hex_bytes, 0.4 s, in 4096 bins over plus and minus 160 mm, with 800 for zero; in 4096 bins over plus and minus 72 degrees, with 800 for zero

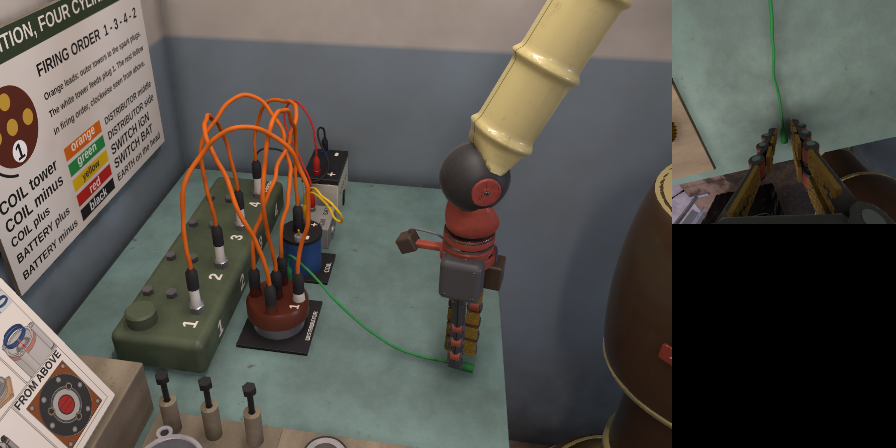R 172 634 632, 4 100 -1, 37 0 93, 22. Base. Camera 1471, 0 55 83, 100 0 0

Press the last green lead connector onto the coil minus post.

7FD8048CC800800800D5B800800800
